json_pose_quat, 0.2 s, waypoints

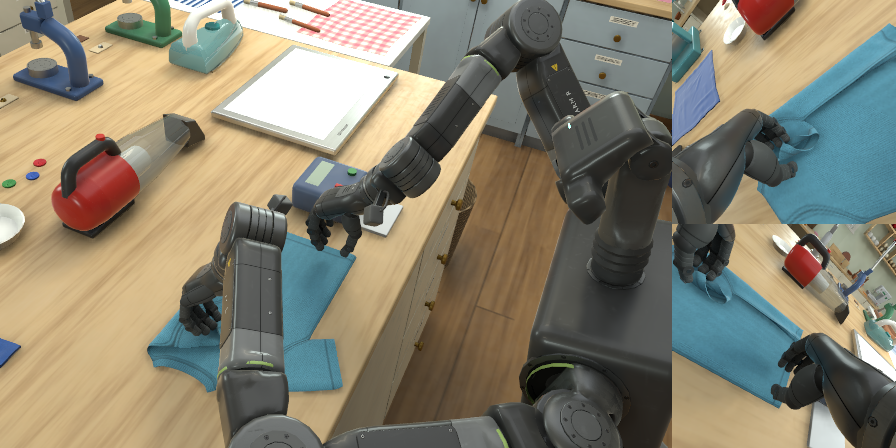R 469 -50 928, 0 0 -100, 100 5 0, 28, tips 15 25 124, 21 68 125, 4 68 125, -12 69 121, -28 71 110. L 544 166 913, -24 0 -97, -97 -5 24, 32, tips 15 -23 124, 21 -71 125, 4 -70 125, -13 -71 121, -28 -73 109. Camera 185 659 1649, 28 -70 -66, -90 -43 7
{"right": {"position": [0.469, -0.050, 0.928], "rotation": [0.001, -0.689, -0.725, 0.001], "gripper": 0.028, "thumb": [0.015, 0.025, 0.124], "index": [0.021, 0.068, 0.125], "middle": [0.004, 0.068, 0.125], "ring": [-0.012, 0.069, 0.121], "little": [-0.028, 0.071, 0.110]}, "left": {"position": [0.544, 0.166, 0.913], "rotation": [0.084, 0.718, -0.685, -0.086], "gripper": 0.032, "thumb": [0.015, -0.023, 0.124], "index": [0.021, -0.071, 0.125], "middle": [0.004, -0.070, 0.125], "ring": [-0.013, -0.071, 0.121], "little": [-0.028, -0.073, 0.109]}}

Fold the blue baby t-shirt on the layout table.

{"right": {"position": [0.470, -0.050, 0.928], "gripper": 0.029, "thumb": [0.015, 0.024, 0.124], "index": [0.020, 0.070, 0.125]}, "left": {"position": [0.526, 0.168, 0.918], "rotation": [0.080, 0.719, -0.686, -0.081], "gripper": 0.033, "index": [0.020, -0.072, 0.125], "middle": [0.005, -0.071, 0.125], "ring": [-0.013, -0.071, 0.122], "little": [-0.027, -0.072, 0.109]}}
